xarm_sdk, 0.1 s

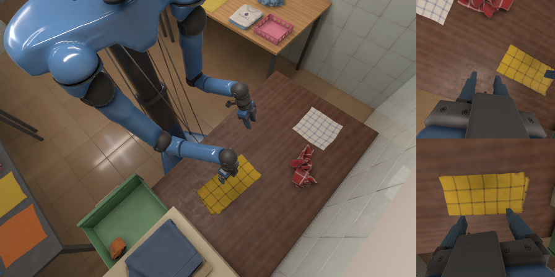R 490 -18 180, 3 -2 -100, 5 -100 2, 90. L 400 245 253, 35 4 -93, 21 -98 4, 40. Base. Camera 686 -232 1232, -35 24 -90, 70 71 -8
right.set_servo_cartesian([489.8, -18.1, 180.2, 178.6, -1.5, 2.9])
right.set_gripper_position(813)
left.set_servo_cartesian([400.0, 244.6, 252.8, 177.7, -20.8, 12.9])
left.set_gripper_position(359)
base.move(0.0, 0.0, 0.0)

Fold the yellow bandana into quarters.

right.set_servo_cartesian([493.4, -13.3, 178.6, 180.1, -0.3, 0.1])
left.set_servo_cartesian([399.9, 248.5, 253.5, 179.7, -20.2, 10.0])
base.move(0.0, 0.1, 0.0)
